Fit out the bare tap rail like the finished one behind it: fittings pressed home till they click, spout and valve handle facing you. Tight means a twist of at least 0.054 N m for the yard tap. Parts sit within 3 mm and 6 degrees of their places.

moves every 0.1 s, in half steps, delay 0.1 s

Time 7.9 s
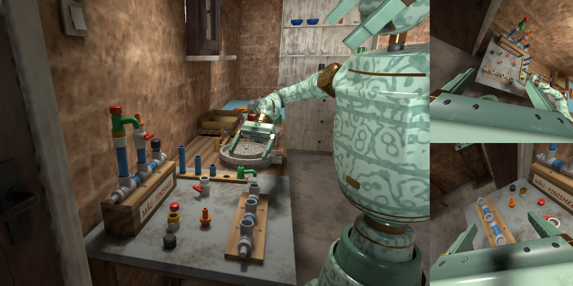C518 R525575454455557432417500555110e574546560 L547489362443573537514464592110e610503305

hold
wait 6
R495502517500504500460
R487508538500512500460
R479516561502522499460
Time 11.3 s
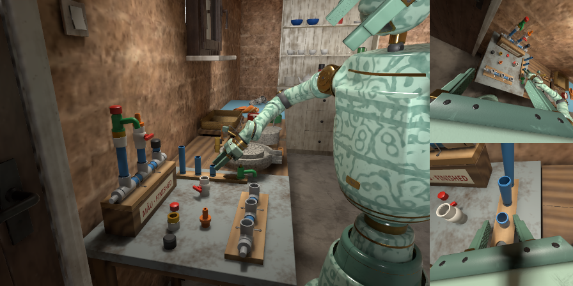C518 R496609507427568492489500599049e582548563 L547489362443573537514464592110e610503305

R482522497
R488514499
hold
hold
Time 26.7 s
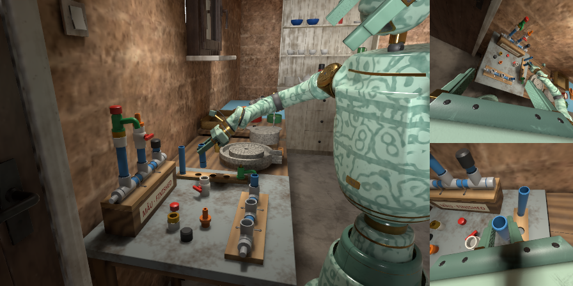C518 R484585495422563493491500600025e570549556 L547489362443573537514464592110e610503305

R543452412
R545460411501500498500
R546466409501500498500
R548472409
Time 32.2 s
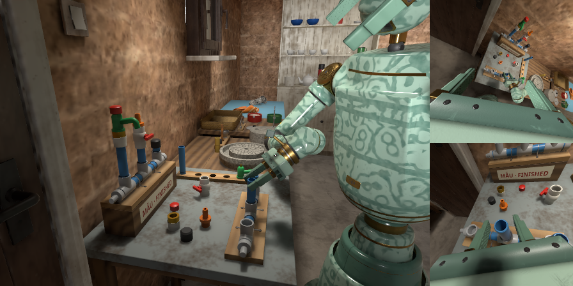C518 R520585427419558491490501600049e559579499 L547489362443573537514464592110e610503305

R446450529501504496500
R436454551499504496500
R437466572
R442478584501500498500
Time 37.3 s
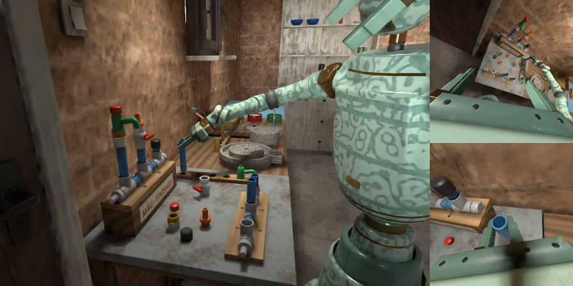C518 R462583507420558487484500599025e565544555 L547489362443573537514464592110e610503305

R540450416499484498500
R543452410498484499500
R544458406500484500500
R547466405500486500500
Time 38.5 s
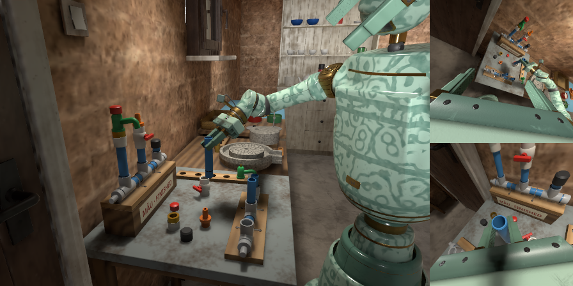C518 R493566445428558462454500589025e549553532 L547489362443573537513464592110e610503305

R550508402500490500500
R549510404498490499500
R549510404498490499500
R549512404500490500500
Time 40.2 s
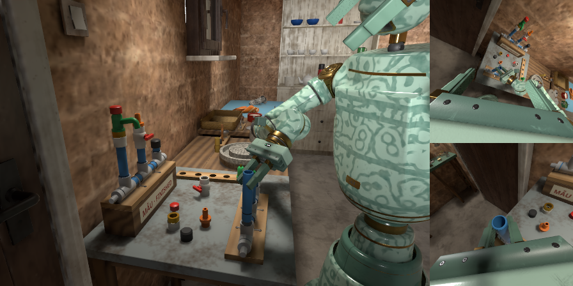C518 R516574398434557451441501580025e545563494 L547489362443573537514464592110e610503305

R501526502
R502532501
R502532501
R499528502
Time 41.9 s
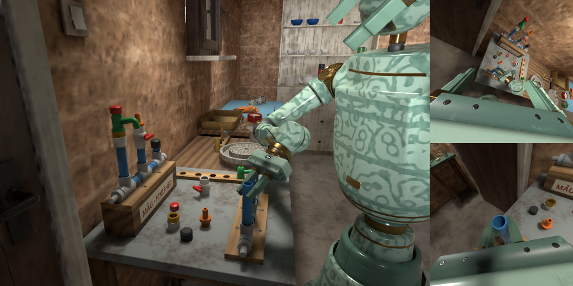C518 R516581398433556451441500581025e547566495 L547489362443573537514464592110e610503305

hold
R501504502
R501500502
R499498502
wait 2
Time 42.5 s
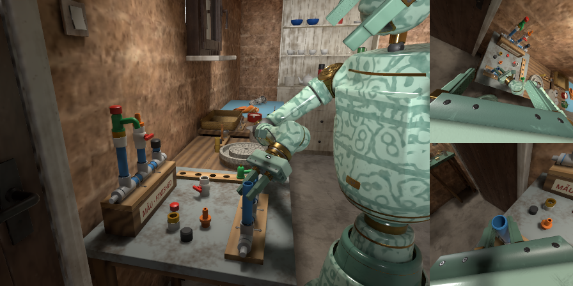C518 R516581398433557452441500581025e547566495 L547489361443573537514464592110e610503305

R499498502501500498524
hold
hold
hold
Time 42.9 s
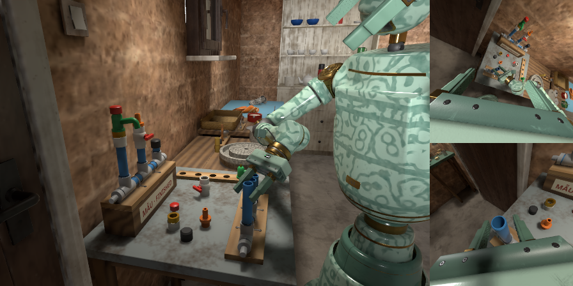C518 R516581398434557452441501581049e547566495 L547489362443573537514464592110e610503305

R504490501501500498509
R509474505
R513456512500502500500
R518436517500506500500
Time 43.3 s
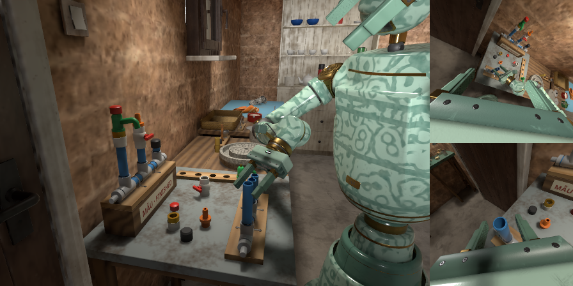C518 R518576400434558452442501581058e546565495 L547489362443573537514464592110e610503305

R518432526501514498500
R513444537502520499500
R503466549502528499500
R489486561503534497500
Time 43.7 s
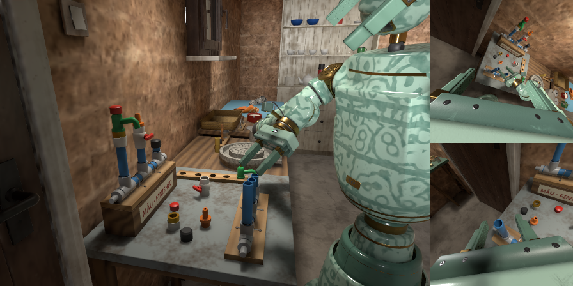C518 R520564408428559462454501589058e547566491 L547489361443573537514464592110e610503305

R478504571504536495500
R471518575504538495500
R466526578504538495500
R464532577502538494500
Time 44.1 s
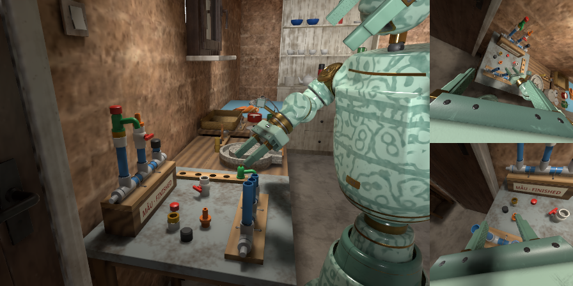C518 R514567423424562484479500598058e552572493 L547489362443573537514464592110e610503305

R462536577501538496500
R462538577503538497500
R464538577503538497500
R465540573501536496500
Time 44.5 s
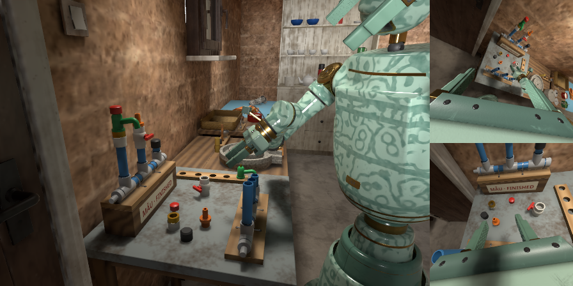C518 R506575440424565506508500600058e556577498 L547489362443573537514464592110e610503305

R469540568501536496500
R469540566501538496500
R473540561499536496500
R476540558499536498500
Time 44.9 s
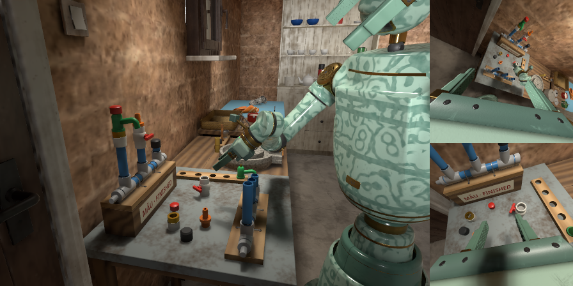C518 R498584455431568526535500594058e560579501 L547489361443573537514464592110e610503305

R481540553501536498500
R485538548501536498500
R489536539501534498500
R494532528500530500500
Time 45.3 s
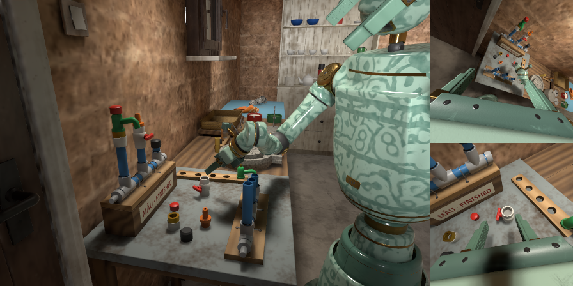C518 R494593465442569543559499581058e562581499 L547489362443573537514464592110e610503305

R497524518500522500500
R499516510502514501500
R501508504
R501502502500502500500
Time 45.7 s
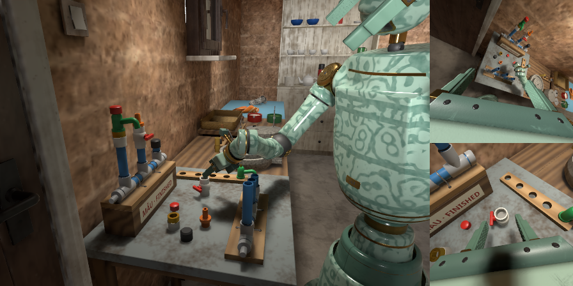C518 R494597468447568550568499573058e563582496 L547489362443573537514464592110e610503305

hold
hold
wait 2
R492512508
R479526517499500502500e478484533
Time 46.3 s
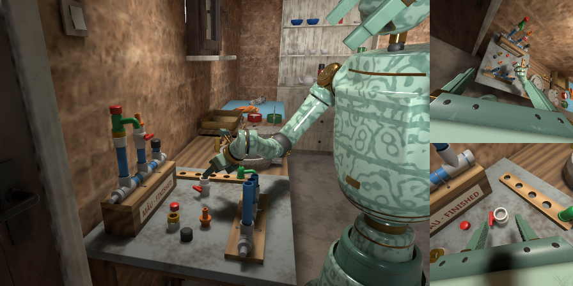C518 R494597468448569550569499573058e562582497 L547489362443573537514464592110e610503305

R473536524e474478541
R473540524498500501500
R478532519
R486522513
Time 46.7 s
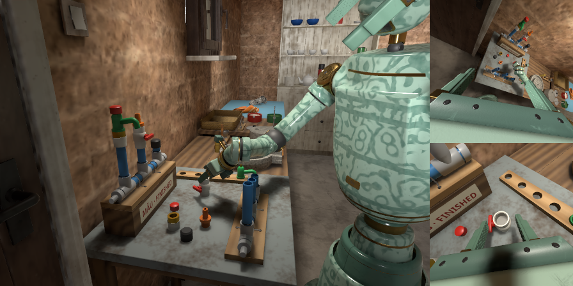C518 R488605473447568550569500572058e558577505 L547489362443573537514464592110e610503305

R494510507
hold
R500498500
R500498500500500500460
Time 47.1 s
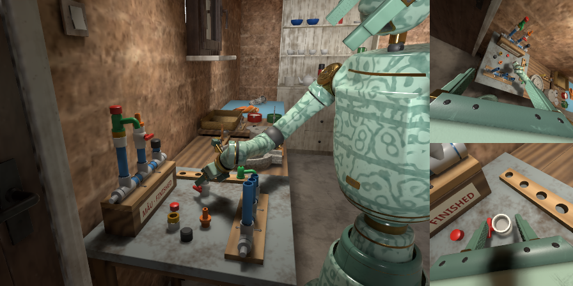C518 R486607474447568550569500573058e558577506 L547489362443573537514464592110e610503305

R500498500500500500460
R502500501500500500460
R502502501500500500490
R502502501500500500490
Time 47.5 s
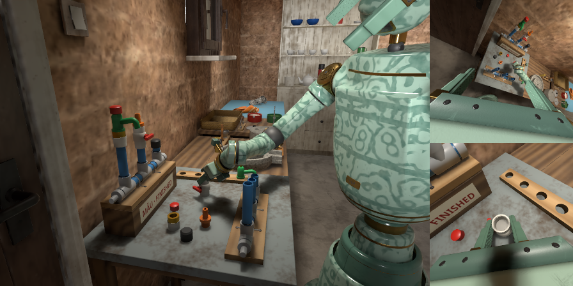C518 R486607474447568550569501573035e558577506 L547489362443573537514464592110e610503305

R502502501500500500490
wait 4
R500492500501498498500
R501482496501494498500
R501474490500484500500
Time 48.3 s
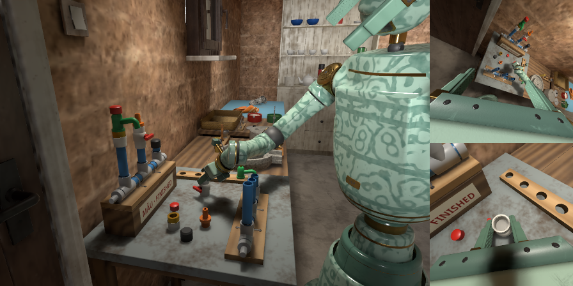C518 R486606474446568549568500574035e557577506 L547489362443573537514464592110e610503305

R502472484500476500500
R504468478500470500500
R505464474500466500500
R507464473499464502500
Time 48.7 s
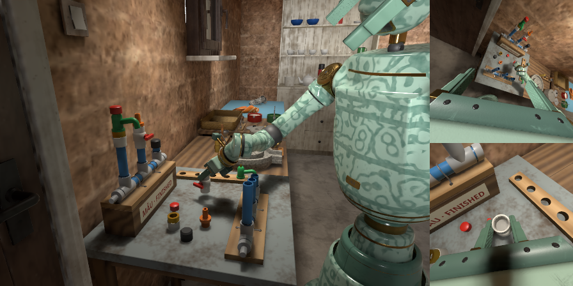C518 R487600470438568538552500585035e556574512 L547489362443573537514464592110e610503305

R508464471498464501500
R510462472498464499500
R512462472500464500500
R512464472499464502500
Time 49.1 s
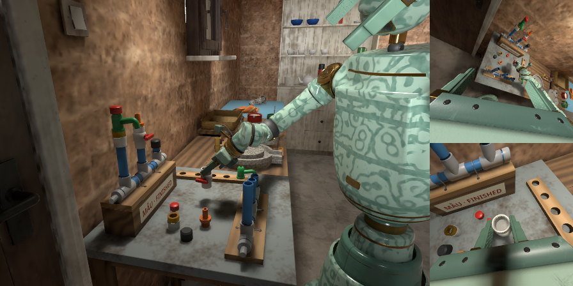C518 R489592464429568519526501596035e555570519 L547489362443573537514464592110e610503305

R514464471499464502500
R516462471500462500500
R516462471498462499500
R518466472498464501500
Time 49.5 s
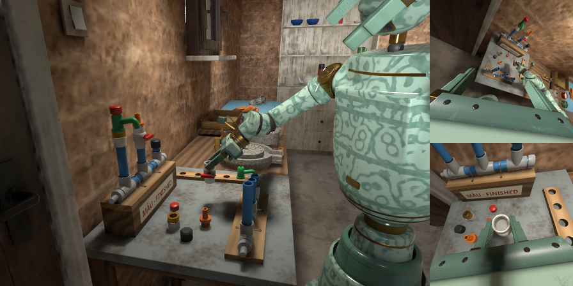C518 R493584457426568498498500600035e553564526 L547489362443573537514464592110e610503305

R518466472499464502500
R520466472499464502500
R523466471498464501500
R524470471498464499500
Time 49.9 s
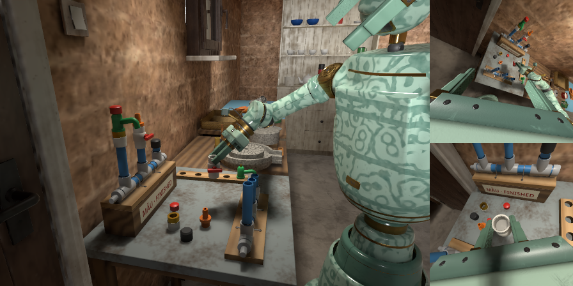C518 R497576451429567478471501596035e552559531 L547489362443573537514464592110e610503305

R526470472498464499500
R528472473498462501500
R528474473499462502500
R528476473500464500500
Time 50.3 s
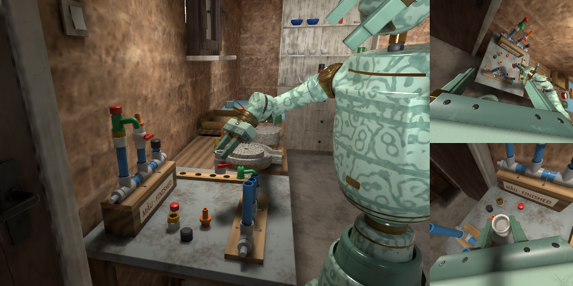C518 R503570444438566458445501583035e552554536 L547489362443573537514464592110e610503305

R531480471498464499500
R533482472498464499500
R532486474500464500500
R532488474500462500500
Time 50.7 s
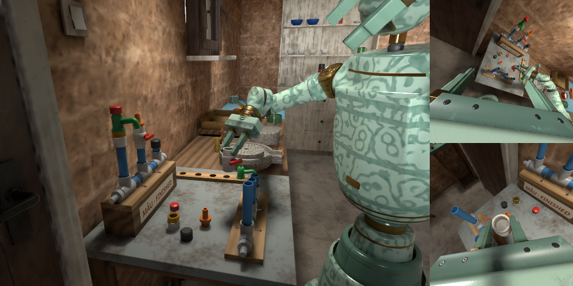C518 R510566438452566443424501565035e551551537 L547489362443573537514464592110e610503305

R535490472501462498500
R535494472501464498500
R535496472500464500500
R535498472500464500500
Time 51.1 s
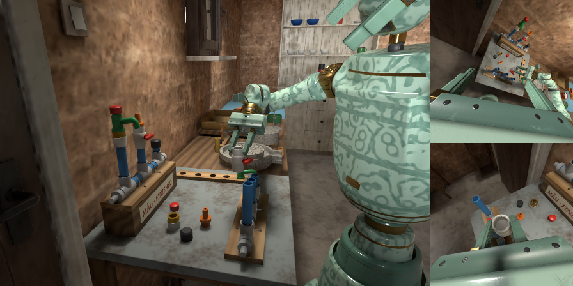C518 R517565432470567432409502541035e550549536 L547489362443573537514464592110e610503305

R534502474501464498500
R529506477502468499500
R522506481502472501500
R515506490500480500500
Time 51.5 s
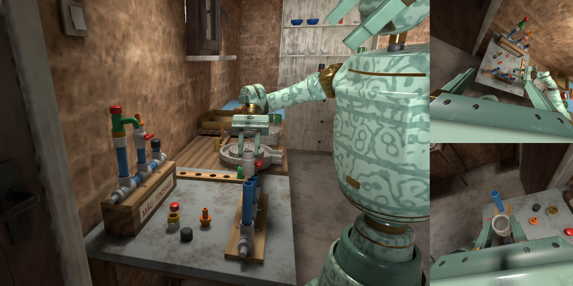C518 R524566426489568427401502516035e548549533 L547489362443573537514464592110e610503305

R509504496500490500500
R504502499500496500500
hold
hold
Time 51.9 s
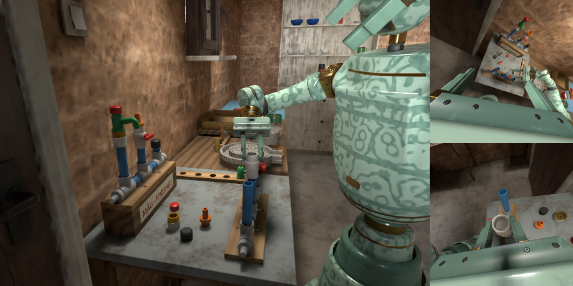C518 R525567425495568427400502509035e548550532 L547489362443573537514464592110e610503305

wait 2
R502502501
R502508499501502502500
R504516501
R502524501
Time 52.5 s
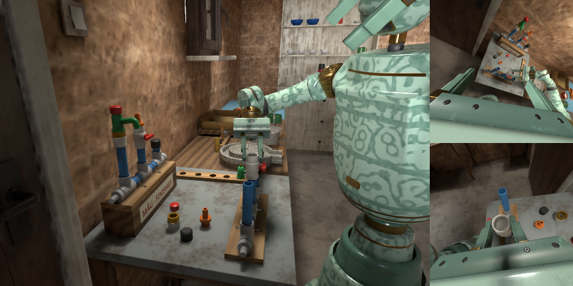C518 R526568425493568427400501510035e548551532 L547489362443573537514464592110e610503305

R502528501
R500530500
R502528501
R502520501
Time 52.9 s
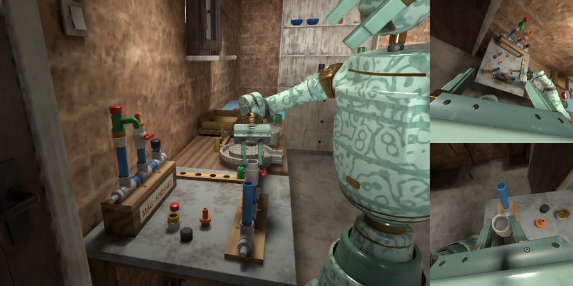C518 R526574425493568427400501510035e550554533 L547489362443573537514464592110e610503305

R500522500
R500522500502500499500
R500522500
R500524500
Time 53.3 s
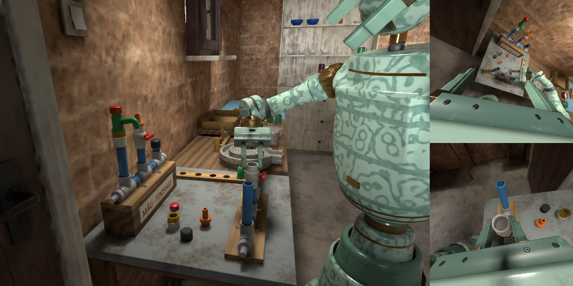C518 R526575425493567426400500510035e551554533 L547489362443573537514464592110e610503305

R501528498
hold
R501522498
R501512498
R501508498
